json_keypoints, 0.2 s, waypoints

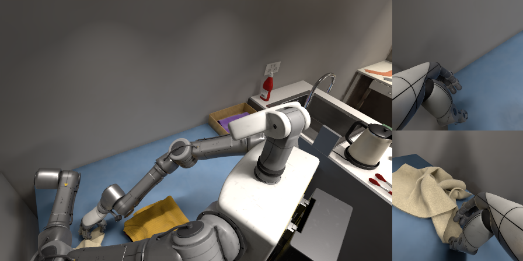R 597 294 18, 2 4 -100, 41 91 5, 35, tips 15 27 133, 24 77 135, 6 79 135, -11 77 132. L 796 288 164, 0 0 -100, -96 27 0, 45, tips 14 -20 134, 25 -81 136, 7 -81 135, -12 -82 132. Base. Camera -17 428 1081, 44 -61 -66, -78 -62 5
{"right": {"points": [595.3, 288.8, 138.2, 585.9, 268.8, 17.1, 608.5, 319.0, 19.6], "thumb": [14.8, 27.0, 133.4], "index": [24.3, 77.4, 135.2], "middle": [6.2, 79.3, 135.1], "ring": [-11.2, 77.1, 131.6]}, "left": {"points": [796.3, 288.1, 284.4, 764.7, 296.6, 164.4, 827.5, 279.3, 164.3], "thumb": [13.5, -20.0, 134.2], "index": [24.9, -81.4, 135.6], "middle": [6.9, -81.2, 135.2], "ring": [-11.6, -82.1, 131.5]}, "base": [0.0, 0.0, 0.000]}

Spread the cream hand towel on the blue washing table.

{"right": {"points": [595.6, 289.5, 135.2, 593.6, 284.6, 14.8, 602.9, 305.3, 15.9], "thumb": [16.8, 51.0, 126.4], "index": [23.3, 63.4, 132.2], "middle": [6.3, 70.3, 133.1], "ring": [-11.2, 73.1, 131.6]}, "left": {"points": [796.5, 288.3, 284.2, 764.9, 296.9, 164.3, 827.7, 279.6, 164.2], "thumb": [14.0, -20.6, 134.3], "index": [24.8, -80.9, 135.6], "ring": [-11.6, -81.8, 131.5]}}
